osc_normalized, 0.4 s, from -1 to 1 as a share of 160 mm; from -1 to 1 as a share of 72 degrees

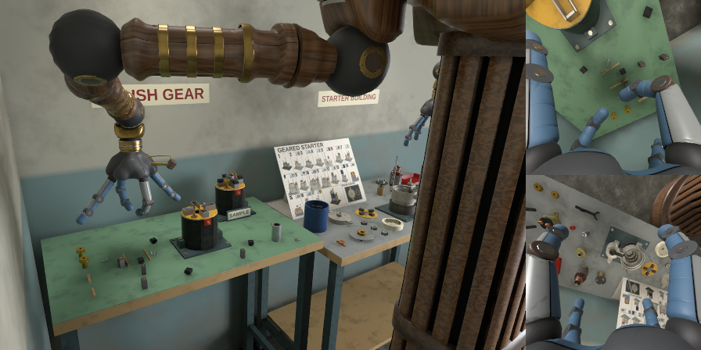R 389 -636 1060, 0 0 -100, 44 90 0, 195, tips 0 -110 179, 109 0 179, 0 109 179, -109 0 179. L 586 519 943, -4 4 -100, -98 -20 3, 34, tips 0 27 163, 141 0 162, 0 -27 163, -145 0 159. Base. Camera -393 791 1373, 77 -56 -31, -58 -81 3

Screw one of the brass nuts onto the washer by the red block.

[-0.001, 0.002, 0.002, 0.000, 0.000, 0.000, -1.00, 0.000, 0.000, 0.000, 0.000, 0.000, 0.000, 0.000, 0.000, 0.000, 0.000, 0.000, 0.000, 0.070, 0.606, -0.252, -0.017, -0.033, 0.426, 0.65, 0.000, 0.000, 0.000, 0.000, 0.000, 0.000, 0.000, 0.000, 0.000, 0.000, 0.000, 0.000, 0.000, 0.000, 0.000]
